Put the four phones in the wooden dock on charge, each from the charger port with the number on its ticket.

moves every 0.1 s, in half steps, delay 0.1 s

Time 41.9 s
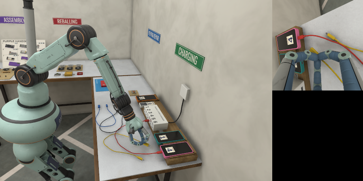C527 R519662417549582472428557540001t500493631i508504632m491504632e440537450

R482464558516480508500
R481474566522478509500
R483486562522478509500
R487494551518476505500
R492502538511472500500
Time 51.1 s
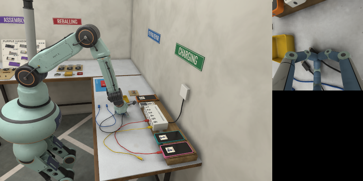C527 R489676496519585550470553421001t500493632i508504633m491504633e444541466

R500476500t500503499m506498496
R500468500i494498496
R500460500
R500460500
R500474500i494497496
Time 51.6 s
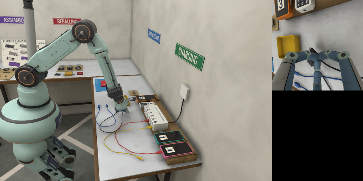C527 R489667496519585550470553421001t500493632i508504633m491504633e439535466

hold
R500500500
hold
R501496498
R504478491504504500500
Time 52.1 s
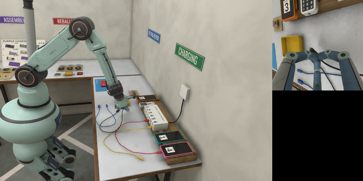C527 R489665496519585550470553421001t500493632i508504633m491504633e438534466

R505456481508508497500
R510444461515512493500
R516444442521518491500
R521450429523522490500
R524458426524524488500
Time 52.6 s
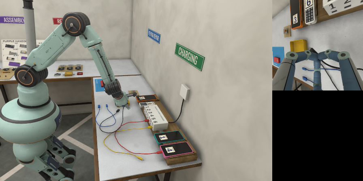C527 R492652486530576557465564432001t500493632i508504633m491504633e432527457

R525468422524526488500
R525476422519528488500
R525482417517530489500
R527488412514534490500
R530496409507536494500
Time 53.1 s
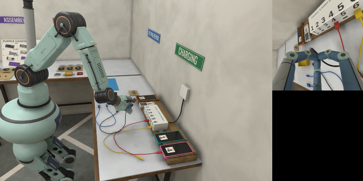C527 R500644464553560559458580457001t500493632i508504633m491504633e431529444

R532504405501536498500
R531512407495536507500
R531520413492534514500
R531530418489532517500
R531540424488530519500
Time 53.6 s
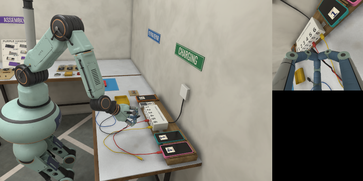C527 R509647438566564538442576471001t500493632i508504633m491504633e432532438

R536554434490528522500
R540566445490526522500
R543564465491520518500
R544556487494514515500
R542540501
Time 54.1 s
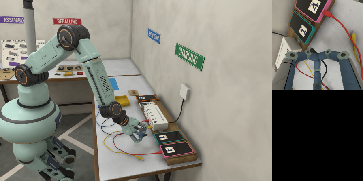C527 R519663423559578519424562481001t500493632i508504633m491504633e440543436

R534522506
R519510505498502499500
hold
hold
hold
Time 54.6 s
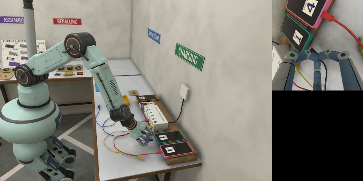C527 R525668424558580516422560482001t500493632i508504633m491504633e443547437

R507500503498500499500
R515500506499500497500
R515500506499500497500
R512500502
R510500502
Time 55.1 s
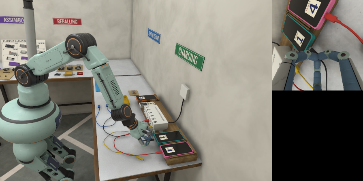C527 R527668425559579516423561481001t500493632i508504633m491504633e444548438

R507500503
R506500502
hold
hold
R506500502
R510500502
